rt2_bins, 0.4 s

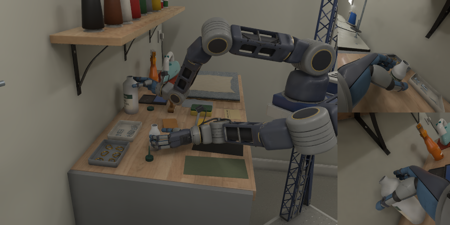R 640 -677 145, 89 -46 5, -46 -89 0, 81, tips 13 -10 103, 18 89 104, 3 90 105, -11 90 102. L 730 -336 62, 36 -92 -17, -93 -37 0, 57, tips 13 -5 105, 18 -74 105, 3 -75 105, -10 -75 102. Camera 1215 434 542, -52 -76 -40, -83 56 0

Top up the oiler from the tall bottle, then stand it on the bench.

0 142 121 101 128 128 128 0 128 128 128 128 128 128 128 128 128 128 128 128 136 102 117 129 127 104 74 128 128 128 128 128 128 128 128 128 128 128 128
